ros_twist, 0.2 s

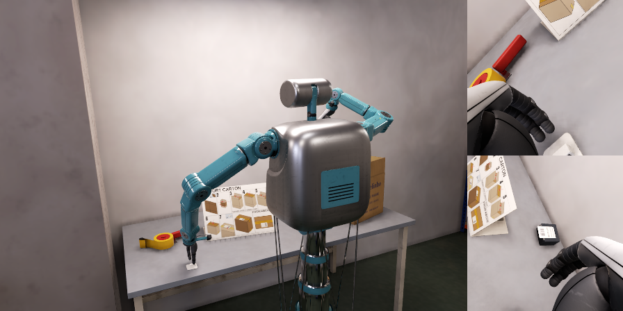R 389 -358 1332, -27 -14 -95, 85 43 -30, 69, tips 15 5 124, 21 89 125, 4 89 125. L 297 496 800, -3 0 -100, -100 6 3, 34, tips 15 -22 124, 21 -71 125, 4 -71 125. Base. Camera -1097 776 1607, 92 -34 -21, -36 -93 -5

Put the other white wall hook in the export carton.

right_twist: {linear: {x: 0.000, y: 0.000, z: 0.000}, angular: {x: 0.00, y: 0.00, z: 0.00}}
right_gripper: {position: 0.069}
right_thumb: {thumb_x: 0.000, thumb_y: 0.000, thumb_z: 0.000}
right_index: {index_x: 0.000, index_y: 0.000, index_z: 0.000}
right_middle: {middle_x: 0.000, middle_y: 0.000, middle_z: 0.000}
left_twist: {linear: {x: -0.004, y: 0.003, z: -0.074}, angular: {x: 0.00, y: 0.00, z: 0.00}}
left_gripper: {position: 0.034}
left_thumb: {thumb_x: 0.000, thumb_y: 0.000, thumb_z: 0.000}
left_index: {index_x: 0.000, index_y: 0.000, index_z: 0.000}
left_middle: {middle_x: 0.000, middle_y: 0.000, middle_z: 0.000}
cmd_vel: {linear: {x: 0.000, y: 0.000}, angular: {z: 0.00}}
